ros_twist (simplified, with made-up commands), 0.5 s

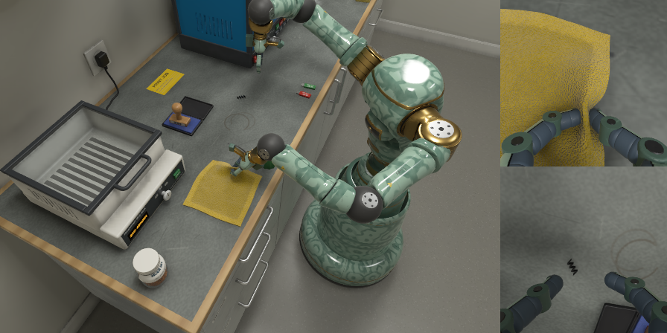R 399 -239 1001, 0 -1 -100, 44 90 0, 26, tips 0 -19 96, 0 18 96. L 562 6 871, 46 -40 -79, -62 -78 4, 1, tips 0 7 95, 0 -5 94. Camera 699 569 1629, -19 -58 -79, -95 32 -1

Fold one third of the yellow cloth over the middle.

right_twist: {linear: {x: 0.000, y: 0.000, z: 0.000}, angular: {x: 0.00, y: 0.00, z: 0.00}}
right_gripper: {position: 0.026}
right_thumb: {thumb_x: 0.000, thumb_y: 0.000, thumb_z: 0.000}
right_index: {index_x: 0.000, index_y: 0.000, index_z: 0.000}
left_twist: {linear: {x: 0.021, y: 0.023, z: 0.048}, angular: {x: -0.54, y: 0.24, z: 0.29}}
left_gripper: {position: 0.000}
left_thumb: {thumb_x: 0.000, thumb_y: 0.000, thumb_z: 0.000}
left_index: {index_x: 0.000, index_y: 0.000, index_z: 0.000}
